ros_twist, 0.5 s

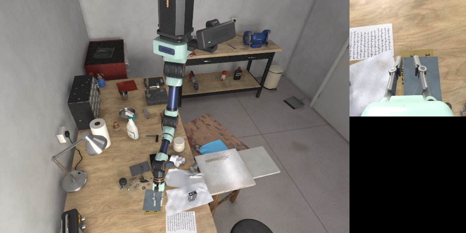R 188 -499 59, 32 -57 -76, -87 -48 0, 26. Base. Camera 567 -968 1334, -37 64 -68, 86 51 1

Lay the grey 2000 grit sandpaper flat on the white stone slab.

twist: {linear: {x: 0.000, y: -0.001, z: -0.037}, angular: {x: 0.00, y: 0.00, z: 0.00}}
gripper: {position: 0.026}
cmd_vel: {linear: {x: 0.000, y: 0.000}, angular: {z: 0.000}}
